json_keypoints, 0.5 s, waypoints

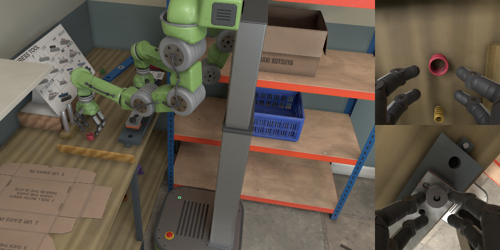R 324 -144 86, 0 0 -100, -78 -63 0, 27, tips 19 -22 147, 18 21 147, -18 21 147, -18 -21 147. L 507 62 47, -1 0 -100, 100 -10 -1, 47, tips 18 32 147, 18 -32 147, -18 -32 147, -18 32 146. Base. Camera -97 1131 985, 13 -78 -62, -98 -19 3
{"right": {"points": [324.4, -144.0, 205.6, 342.8, -129.0, 85.6, 306.1, -158.5, 85.5], "thumb": [18.6, -21.7, 146.5], "index": [18.4, 21.4, 147.1], "middle": [-18.4, 21.3, 146.7], "ring": [-18.4, -21.3, 146.6]}, "left": {"points": [507.7, 62.0, 166.8, 540.4, 59.1, 46.5, 473.4, 65.7, 47.0], "thumb": [18.4, 31.5, 146.7], "index": [18.4, -31.8, 146.8], "middle": [-18.4, -31.7, 147.1], "ring": [-18.4, 31.9, 146.5]}, "base": [0.0, 0.0, 0.000]}

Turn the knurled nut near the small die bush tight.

{"right": {"points": [337.5, -139.8, 205.8, 350.6, -140.3, 85.8, 324.0, -138.8, 85.8], "thumb": [18.5, 3.7, 134.6], "index": [18.4, -14.7, 128.0], "middle": [-18.4, -13.1, 129.7], "ring": [-18.4, 13.2, 129.7]}, "left": {"points": [507.6, 61.9, 166.8, 540.4, 59.1, 46.6, 473.3, 65.6, 47.1], "thumb": [18.4, 31.4, 146.7], "index": [18.4, -31.9, 146.8], "middle": [-18.4, -31.8, 147.0], "ring": [-18.4, 32.3, 146.5]}, "base": [-0.1, 0.0, 0.000]}
